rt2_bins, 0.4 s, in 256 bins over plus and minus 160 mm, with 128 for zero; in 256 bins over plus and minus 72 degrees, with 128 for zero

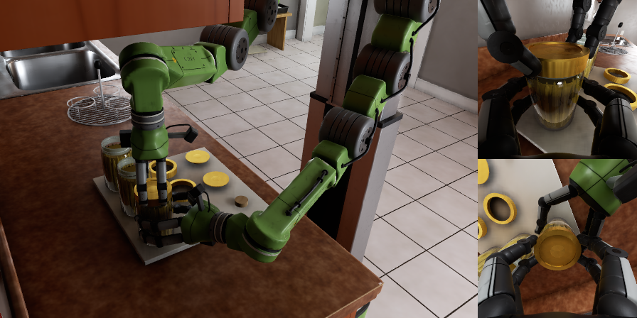R 641 53 1037, 0 0 -100, 52 85 0, 58, tips 19 -37 146, 18 37 146, -18 38 146, -18 -38 146. L 638 54 971, 35 -91 -21, -94 -35 0, 68, tips 18 38 146, 18 -46 147, -18 -46 147, -18 38 146. Base. Camera 985 682 1555, -57 -63 -53, -76 65 4

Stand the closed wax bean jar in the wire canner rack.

0 127 128 127 127 128 51 168 128 127 129 128 128 128 128 130 129 128 126 129 128 128 128 128 128 128 147 128 128 128 128 128 128 128 128 128 128 128 128 128 128 128
